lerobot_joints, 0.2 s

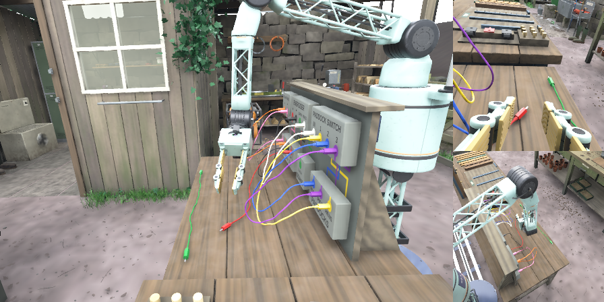R joints -5 70 108 106 60 4, 780 348 108, 18 85 -50, 98 -21 -1, 44. Torso joints 331. Camera 757 1141 494, 2 -95 -32, -100 -1 -4
{"j1.pos": -5.1, "j2.pos": 69.6, "j3.pos": 107.8, "j4.pos": 105.5, "j5.pos": 59.5, "j6.pos": 3.7, "grip.pos": 25, "t1.pos": 330.7}

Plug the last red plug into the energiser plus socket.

{"j1.pos": -8.7, "j2.pos": 71.6, "j3.pos": 109.1, "j4.pos": 115.6, "j5.pos": 60.4, "j6.pos": -1.0, "grip.pos": 25, "t1.pos": 330.6}
